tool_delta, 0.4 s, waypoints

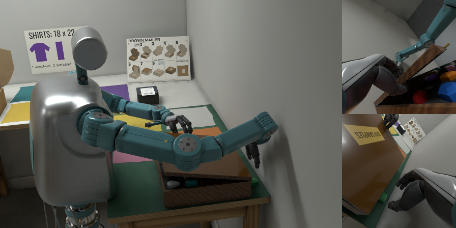R 273 785 1302, 10 99 1, -13 0 99, 50, tips 15 15 125, 21 79 126, 4 79 125. L 20 773 1491, 37 55 -75, -46 81 37, 33, tips 15 -22 125, 21 -70 126, 4 -70 125. Base. Camera 899, -2 41 91, 100 5 0

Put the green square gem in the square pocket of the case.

R500513510500500500501t500500500i500500500m500500500 L500500500500500500496t501496499i500501500m500500500 B500500500
